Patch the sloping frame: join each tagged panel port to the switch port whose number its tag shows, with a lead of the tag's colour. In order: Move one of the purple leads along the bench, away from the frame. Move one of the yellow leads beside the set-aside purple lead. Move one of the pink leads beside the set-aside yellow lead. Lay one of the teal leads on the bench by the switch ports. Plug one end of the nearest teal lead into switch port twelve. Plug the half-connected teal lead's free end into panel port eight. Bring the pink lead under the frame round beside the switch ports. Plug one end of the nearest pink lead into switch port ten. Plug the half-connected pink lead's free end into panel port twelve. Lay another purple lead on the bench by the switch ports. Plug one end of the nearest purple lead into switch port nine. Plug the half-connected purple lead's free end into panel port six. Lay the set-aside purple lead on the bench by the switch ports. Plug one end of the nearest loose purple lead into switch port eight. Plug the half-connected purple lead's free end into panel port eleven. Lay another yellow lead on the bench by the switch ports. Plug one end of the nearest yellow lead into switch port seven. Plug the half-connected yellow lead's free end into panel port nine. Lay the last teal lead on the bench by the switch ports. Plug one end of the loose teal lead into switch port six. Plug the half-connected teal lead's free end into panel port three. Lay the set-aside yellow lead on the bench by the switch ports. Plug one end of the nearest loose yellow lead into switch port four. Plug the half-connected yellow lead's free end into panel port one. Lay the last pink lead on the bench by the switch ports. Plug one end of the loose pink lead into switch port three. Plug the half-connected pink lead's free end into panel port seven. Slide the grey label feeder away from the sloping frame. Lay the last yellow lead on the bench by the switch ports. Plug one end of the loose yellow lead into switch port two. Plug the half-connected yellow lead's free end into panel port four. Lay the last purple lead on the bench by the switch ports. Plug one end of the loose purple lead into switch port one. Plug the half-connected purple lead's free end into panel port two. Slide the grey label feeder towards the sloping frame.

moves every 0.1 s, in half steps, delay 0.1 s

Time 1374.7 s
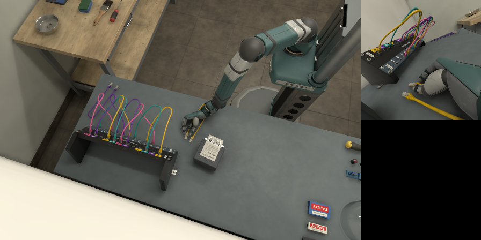C568 R495810355470539413406501533000t516536625i516558626m506544572e564710408

Rm500500497
Rm500500497
hold
Rm500500497
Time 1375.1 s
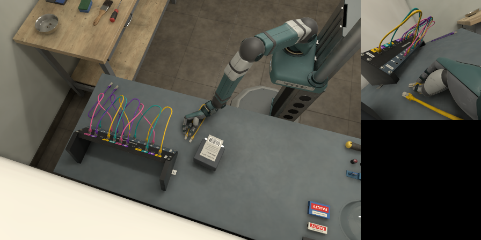C568 R495810355470538413406501533000t516536625i516558626m506544569e564710408

hold
hold
R500496500m500500497
R497488499
R490480502t501515495i503485494
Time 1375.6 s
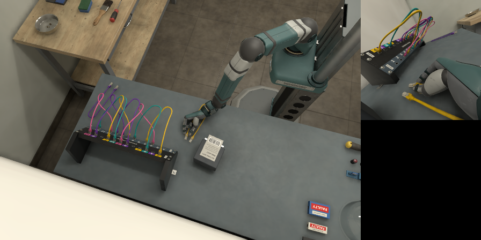C568 R495810355470539413406501533000t516536625i516558626m506544566e564710408

R480476505500502500500t501511497i502489497m500501498
R464480508500504500500t500509497i501491497m500501499
R450486510502506499500i501491497
R442490512502506499500
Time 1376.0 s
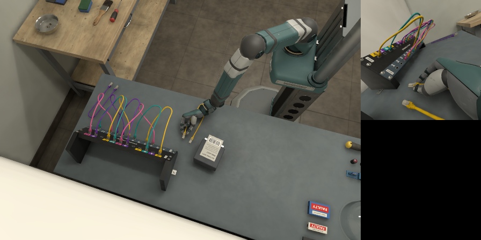C568 R491806356469539413406501534001t515536625i516558626m506545563e564707410

R439492511502506499500m500500501
R440492513502506499500
R442494514502506499500
R454494511
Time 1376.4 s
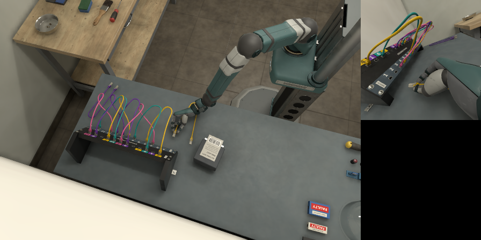C568 R480804357466540415407502538001t515535625i516558626m506545563e562709413

R468494508500504500500
R483496506
hold
hold
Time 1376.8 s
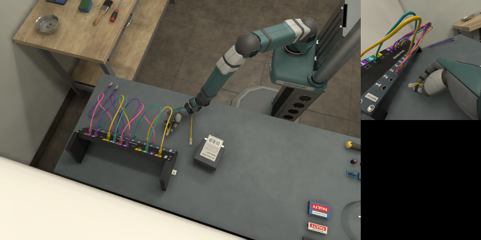C568 R472803359464540416409502540001t515535625i516558626m507545564e560711414

hold
B496500499
B485500496
B473500492
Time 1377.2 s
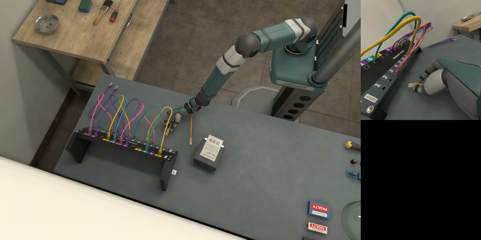C568 R472803359464540416409502541001t515535625i516558626m507545564e561711414

B469500490
B478500493
hold
hold
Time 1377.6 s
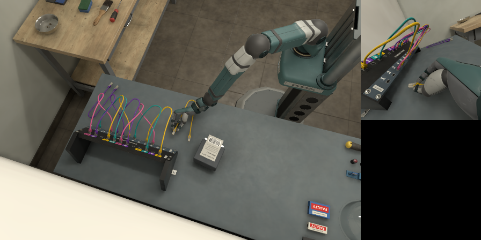C568 R481803360462540417409501542001t515535625i516558626m507545564e570711413

hold
hold
Rt502510497
hold
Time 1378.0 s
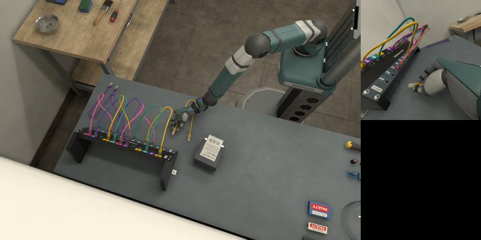C568 R480803360462540417410502543001t515535625i516558626m507545564e570711413

hold
hold
R491494495505498497500
R481488491513496494500
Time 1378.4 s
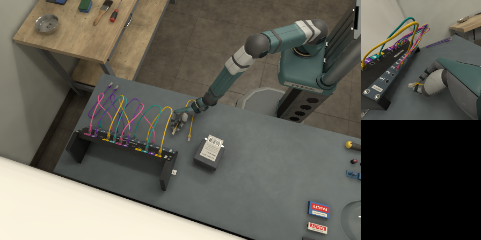C568 R480803360462540417410502543001t516535625i516558626m507545564e570711413

R470478483519494489500
R462472480524492486500
R453466476530490484500i502490497
R450466473532488483500t501512496i502488496
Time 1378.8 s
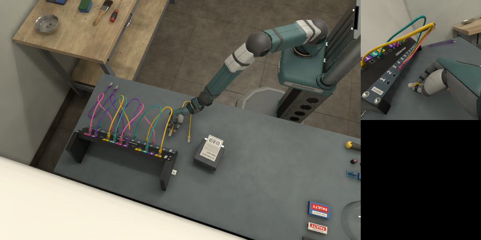C568 R475800357468553421408503539001t516535625i516558626m507545564e571708413

R456468468524488486500t501514496i502487496m500500499
R466474465515492491500t501515495i502485494
R478482466506494495500t501516495i502484494
R486486469504496498500t501511497i502488496
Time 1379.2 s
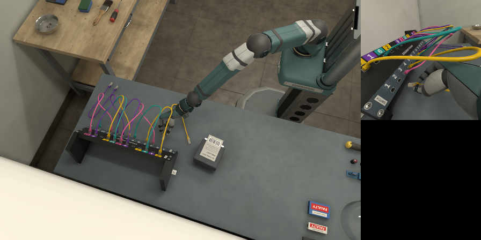C568 R467795351479568430406505533001t516536625i516558626m507545563e571710412

R491490471500496500500t501510497i502490497
R493490475t501509497i502491497
R495496485i501491497
Rm500500501
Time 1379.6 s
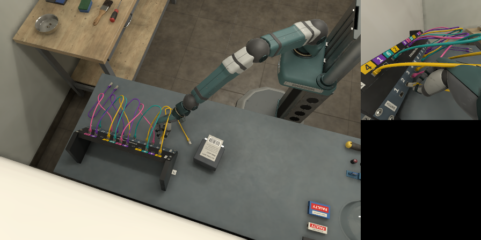C568 R464792344482570431405506530001t516535625i516558626m507545563e570715410

hold
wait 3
R499498503
hold
hold
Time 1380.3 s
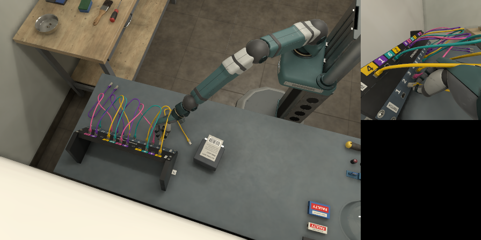C568 R463792343482569430405506530001t516535625i516558626m507545564e570715410

R500500500
hold
R500500500502498499500
R497502499505496502500
R495504498511492504500
R495506498
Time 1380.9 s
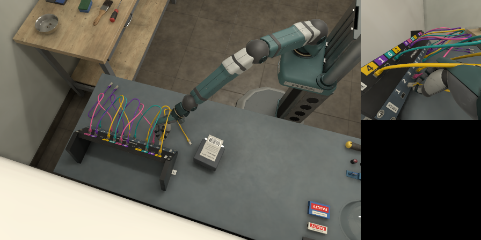C568 R463792343483570431404505529001t516535625i516558626m507545564e570716410

R495506498505496502500
R495504498
R497502499
hold
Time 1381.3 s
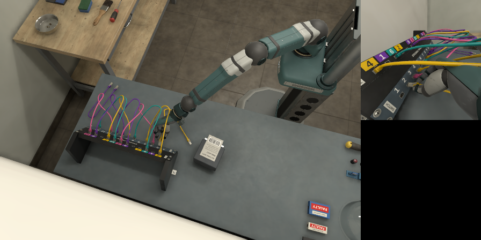C568 R462793343484573434403502526001t516535625i516558626m507545564e570719410

hold
hold
hold
R500502500499500503500
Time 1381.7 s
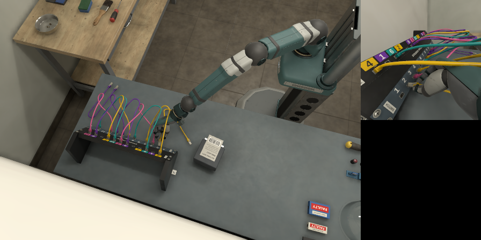C568 R462794343484573434403502526001t516535625i516558626m507545564e570719410

R500504500
hold
R500502500
hold
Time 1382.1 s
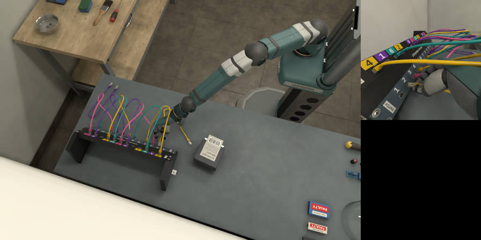C568 R462794343483573433403501526001t516535625i516558626m507545564e570719409

hold
hold
R498500501
R496502500
R496502500
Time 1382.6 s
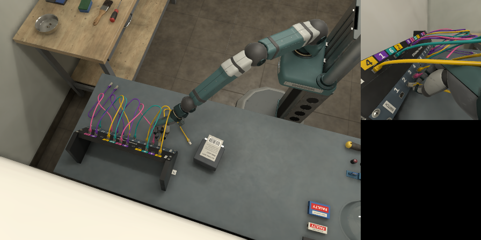C568 R462794343483573433403501526001t516535625i516558626m507545564e570720409

R497502499
R499502498
R499504498
R499504498
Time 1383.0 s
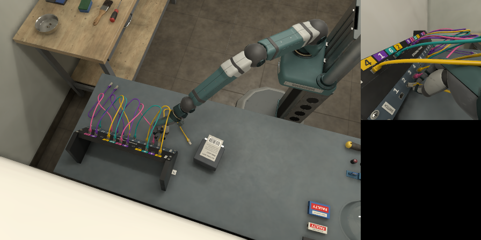C568 R461795342483573433403501526001t516535625i516558626m507545564e569721409

R499504498
R499502498
Rt500511497i502489497
Rt500513496i502487496m500500499
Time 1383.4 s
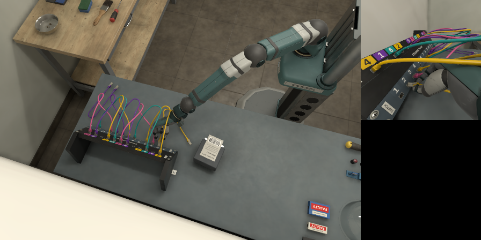C568 R461795342483573433403501526001t516535625i516558626m507545564e569722409

Rt501514496i503486495
Rt501516495i502484494
Rt501514496i502486495
Rt501509497i501491497
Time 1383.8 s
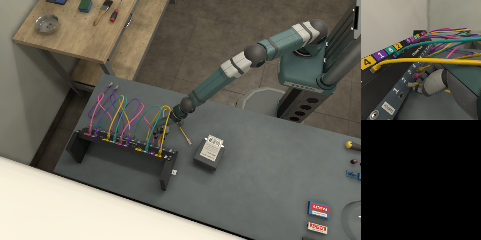C568 R461795342483573433403501526001t515535625i516558626m507545563e569722409

hold
R500500500t501510497
Rm500500501
R497500499
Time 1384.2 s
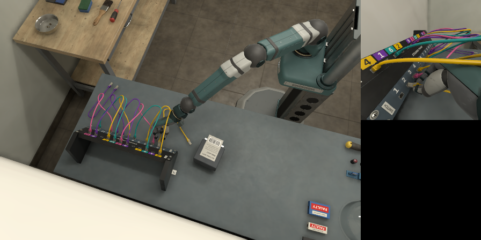C568 R461795342483573433403501526002t515535625i516558626m507545563e569722409

hold
R499500498
Rt501512497i502490497
Rt501513496i502488496m500500499
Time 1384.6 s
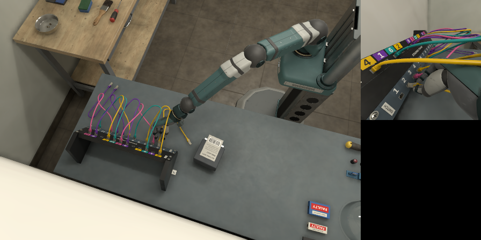C568 R461795342483573433403501526002t515535625i516558626m507545564e569722409

Rt501515495i502486495
Rt501516495i502484494
Rt502517494i503483493
R499502498t502518494i503482493
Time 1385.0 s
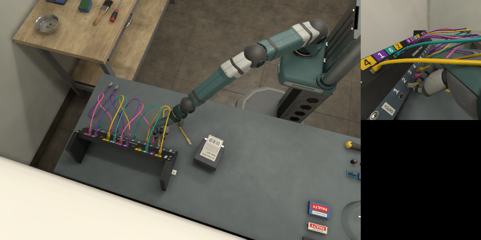C568 R461795342483573433403501526001t514536625i516558626m507545563e569722409

hold
hold
hold
hold
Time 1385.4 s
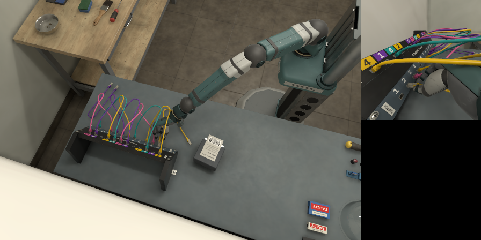C568 R461795342483573433403501526001t514535625i516557626m507545563e569722409

hold
R502502499
hold
R504500498
Rt502516495i503485495
R502498499t502514495i503487495
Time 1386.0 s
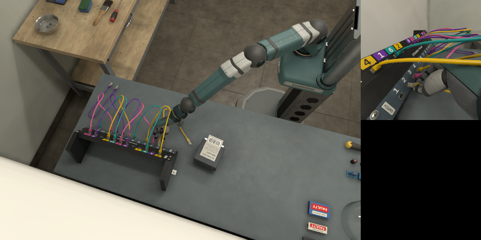C568 R461795342483573433403501526001t514535625i516557626m507545563e569722409

R501500502t501509497i501491497
R499498503
hold
Rm500500501
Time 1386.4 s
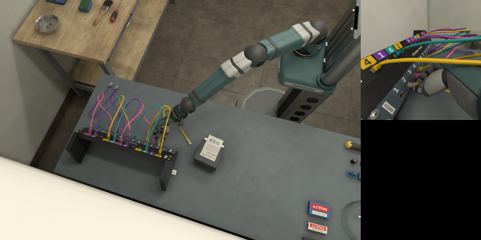C568 R461795342483573433403501526001t515535625i516558626m507545563e569721409

hold
hold
hold
R499498503498502496500
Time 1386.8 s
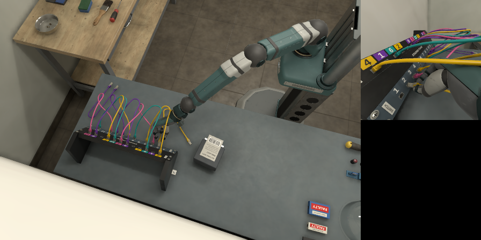C568 R461795342483573433403501526001t515535625i516558626m507545563e569721409

R499498503497502495500
R496498502499504494500
hold
R498500501499502498500
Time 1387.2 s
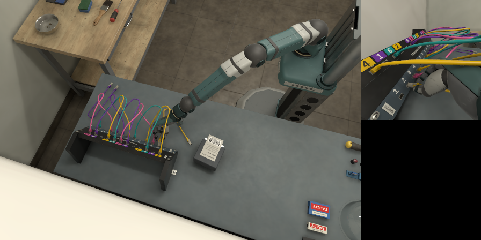C568 R461795343484573433404504527001t515535625i516558626m507545564e569722409

R500500500t502512497i502489497
R499502498499500498500t502513496i502488496
Rt502515496i503486495m500500499
R499502498t501510497i501491497
